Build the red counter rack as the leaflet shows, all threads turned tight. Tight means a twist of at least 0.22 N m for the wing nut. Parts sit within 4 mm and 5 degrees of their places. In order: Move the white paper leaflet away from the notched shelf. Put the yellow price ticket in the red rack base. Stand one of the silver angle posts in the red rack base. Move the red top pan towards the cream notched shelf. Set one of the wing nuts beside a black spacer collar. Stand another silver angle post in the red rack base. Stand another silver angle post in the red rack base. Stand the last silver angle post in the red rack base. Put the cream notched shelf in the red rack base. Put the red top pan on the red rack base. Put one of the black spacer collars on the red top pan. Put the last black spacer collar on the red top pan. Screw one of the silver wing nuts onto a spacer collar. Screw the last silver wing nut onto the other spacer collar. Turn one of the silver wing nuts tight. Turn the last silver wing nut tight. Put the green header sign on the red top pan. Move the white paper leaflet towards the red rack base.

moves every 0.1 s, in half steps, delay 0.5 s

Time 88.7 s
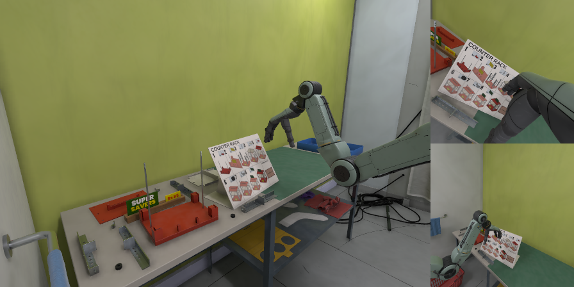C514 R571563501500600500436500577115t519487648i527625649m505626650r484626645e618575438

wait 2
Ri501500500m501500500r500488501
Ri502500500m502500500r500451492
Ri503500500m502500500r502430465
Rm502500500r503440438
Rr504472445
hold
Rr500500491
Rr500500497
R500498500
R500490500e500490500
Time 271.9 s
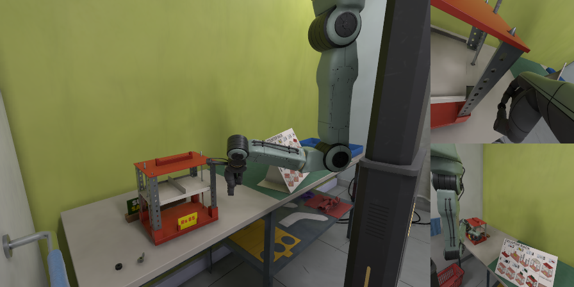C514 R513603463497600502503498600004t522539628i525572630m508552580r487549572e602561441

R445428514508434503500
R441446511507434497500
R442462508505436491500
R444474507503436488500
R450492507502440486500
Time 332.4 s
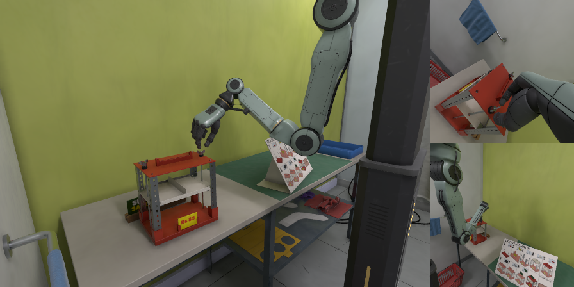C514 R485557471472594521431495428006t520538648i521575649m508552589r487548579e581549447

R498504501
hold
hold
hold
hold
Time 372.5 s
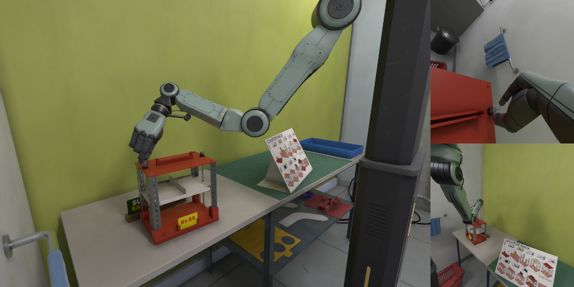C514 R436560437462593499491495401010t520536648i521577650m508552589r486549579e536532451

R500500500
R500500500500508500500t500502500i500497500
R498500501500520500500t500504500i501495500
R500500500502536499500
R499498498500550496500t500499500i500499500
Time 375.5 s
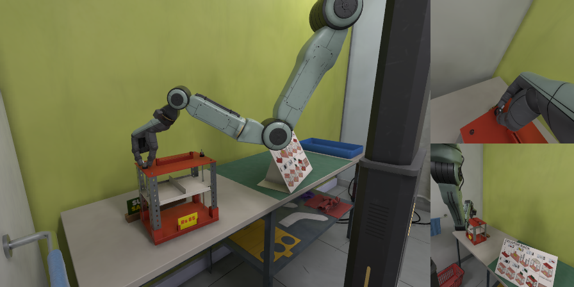C514 R436563437490599488410496543003t513539648i523570650m508553578r486551570e550540438

Ri499498499
hold
Rm499500501r500500501
R503498501500500500500
Rm500500501
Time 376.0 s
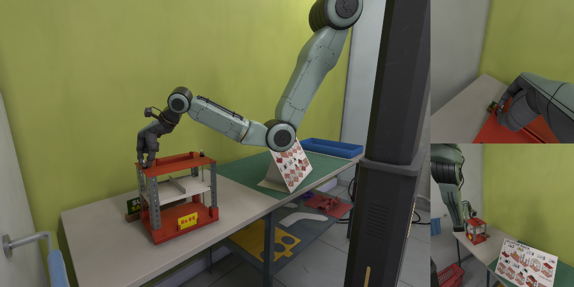C514 R436563438479596484431496572005t511539648i522574651m508552585r487549575e552541436

hold
Rt509502500
R502498499500500500500
hold
R503498501
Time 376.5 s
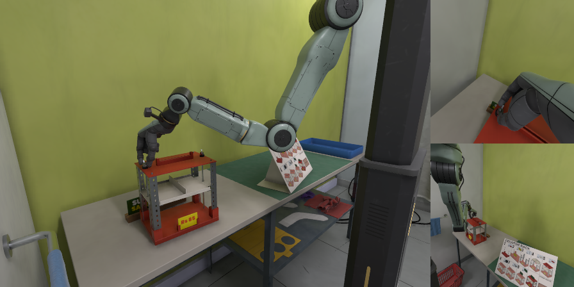C514 R436563438478596484431496572005t511539648i522574651m508552587r487548577e552541435

hold
R503498501499500498500
R504500500502494495500t509500501i499500500m500500501r500500501
R506502499504486494500t509496501i499504500m500500502r500500502
R505502498504480494500t507494501i498506500
R504502498504478494500t507493501
R503502501505476496500t507494501i498505500
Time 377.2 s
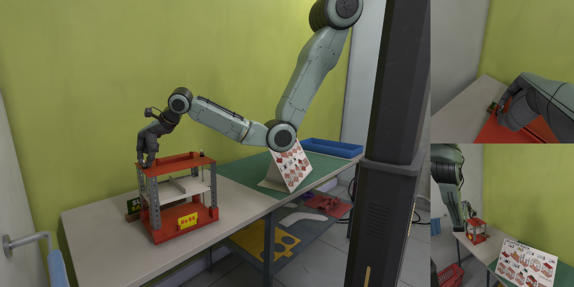C514 R436563438478596484430496572005t511539648i522574650m508552587r487548578e552541436

R502502504505476496500
R501498502506478495500t501500500
R501494502506478495500t499501499i499502499
R498490501507476497500i499501499
R497484499508476499500
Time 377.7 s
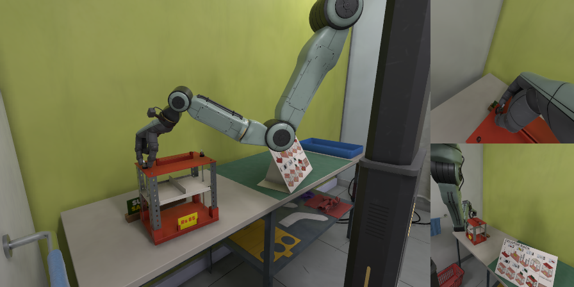C514 R436563437485598485420497560012t517534649i521578650m508552589r487548579e552541437

R497466499509478500500t499500500i499499500
R492450501515480509500i500498501
R481450506527488525500
R474458511537496543500
R473468514540500550500
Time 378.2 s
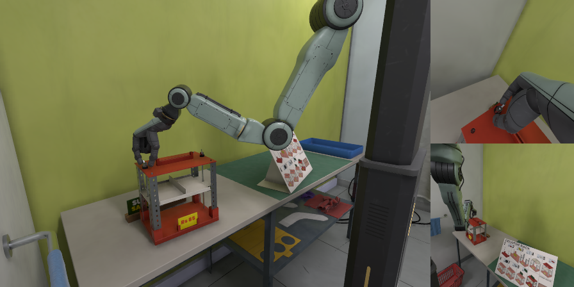C514 R437562437492599488409497541015t520533648i520581650m508552589r487548579e550540438

R475474518536502552500
R477478521534498551500
R478482523533494549500
R478482525529490546500
R480480529527486541500
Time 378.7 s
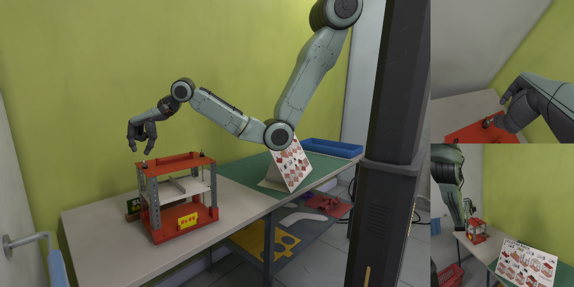C514 R432551440475597507407474525014t519532648i520580650m508552589r487548579e552541437

R483480532523482538500
R485480531520478535500
R486482533515478528500
R489482529510484522500
R492486521507488516500
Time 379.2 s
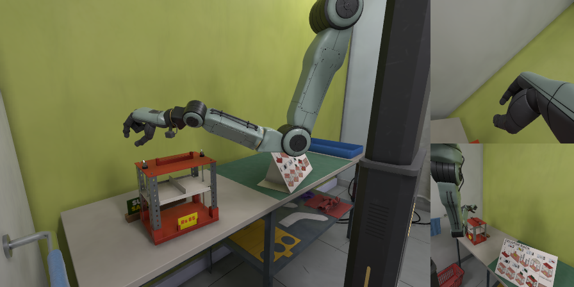C514 R424542447436569533428431506014t519533648i520580650m508552589r487548579e566546437

R495494513507488510500
R497494512506490508500
R495486518508488512500
R491476528513480518500
R488472541519474522500
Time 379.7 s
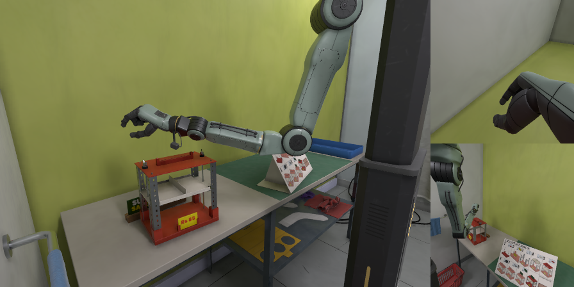C514 R418536455414542529452414482014t519533648i520580650m508552589r487548579e568547441

R488466547523468518500
R488462547526464515500
R491456548531462510500
R494450551535460504500
R494446551536460497500
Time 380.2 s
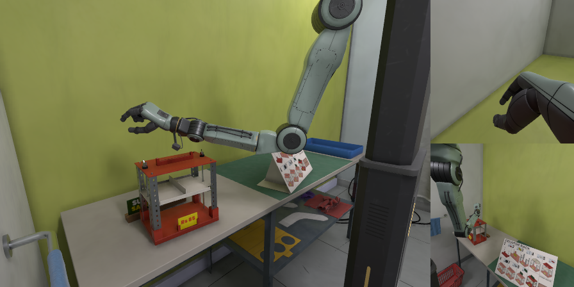C514 R416531459406528520467411469014t519533648i520580650m508552589r487548579e564545445

R495446548536462493500
R499448542533466490500
R501458532526474490500
R501470522518482492500
R501484508511490495500
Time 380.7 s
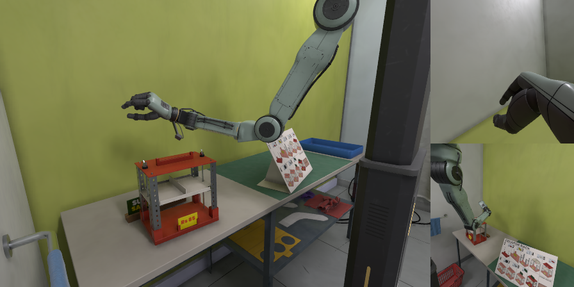C514 R414519471401514492494421439014t519533648i520580650m508552589r487548579e548537461

R501494502
hold
hold
hold
R500504500
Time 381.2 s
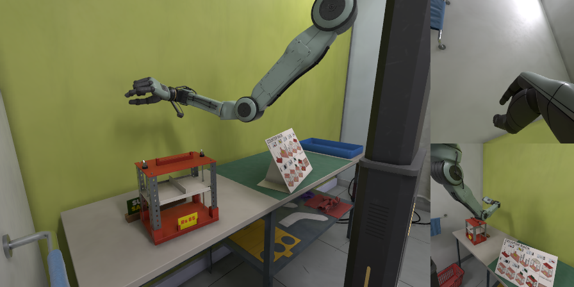C514 R414508480408525471509440420014t519533648i520580650m508552589r487548579e533521478

R499512498e500514500
R499520498e500524500
R500526500e500528500
R501530502e500532500
R500538500e500540500
R500544500e500544500
